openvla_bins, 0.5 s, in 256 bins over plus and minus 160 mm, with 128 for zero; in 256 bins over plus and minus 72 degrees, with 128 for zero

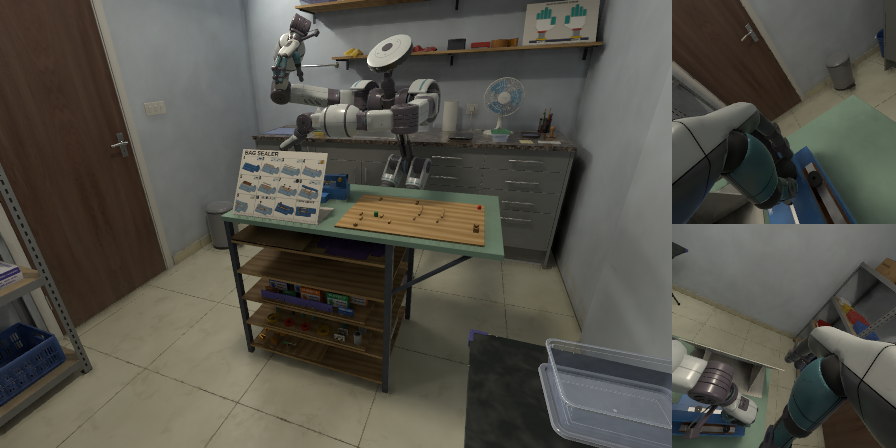R -210 -673 1575, 4 91 41, -61 35 -71, 119, tips 21 -14 152, 30 130 154, 6 130 155. L -222 -292 1711, 3 91 41, 93 13 -36, 28, tips 22 -32 153, 33 -80 155, 9 -81 155. Base. Camera 1395, -4 -91 -41

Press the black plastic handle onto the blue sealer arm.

128 128 128 128 128 128 255 128 128 128 128 128 128 128 128 128 128 131 130 128 128 128 26 128 124 127 128 130 127 127 130 128 128 128 128
